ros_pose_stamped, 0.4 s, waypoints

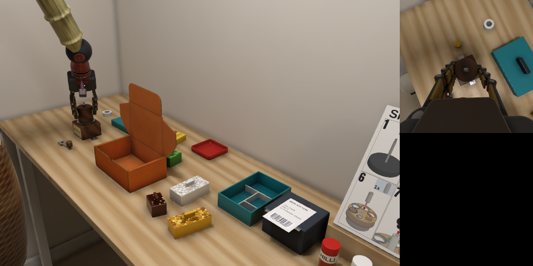R 645 145 103, 27 31 -91, 74 -67 -1, 55. Base. Camera -283 -847 625, 80 43 -43, 48 -88 2
pose: {position: {x: 0.6449, y: 0.1454, z: 0.1029}, orientation: {x: -0.894, y: -0.395, z: -0.193, w: 0.090}}
gripper: {position: 0.0546}
base: {forward: 0.0000, left: 0.0000, turn_left: 0.000}

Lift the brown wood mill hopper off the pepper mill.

pose: {position: {x: 0.6453, y: 0.1458, z: 0.1119}, orientation: {x: -0.894, y: -0.395, z: -0.193, w: 0.091}}
gripper: {position: 0.0457}
